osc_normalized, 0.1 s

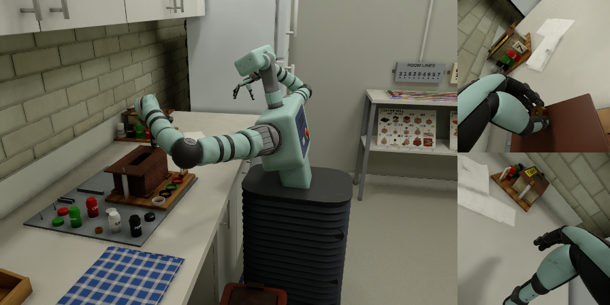R 326 -392 193, 0 0 -100, 100 0 0, 81, tips 13 -10 103, 18 89 104, 3 90 105. L 519 236 142, 1 1 -100, -49 87 1, 13, tips 14 -26 104, 21 -51 105, 4 -52 105. Base. Camera -151 1392 640, 28 -88 -38, -95 -30 -1

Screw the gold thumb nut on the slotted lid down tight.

[0.004, 0.001, -0.001, 0.000, 0.000, 0.000, -1.00, 0.000, 0.000, 0.000, 0.000, 0.000, 0.000, 0.000, 0.000, 0.000, 0.003, 0.003, 0.000, -0.006, -0.001, -0.055, 0.99, 0.001, 0.049, 0.019, 0.007, -0.025, 0.006, -0.006, -0.025, 0.013, 0.000, 0.000, 0.000]
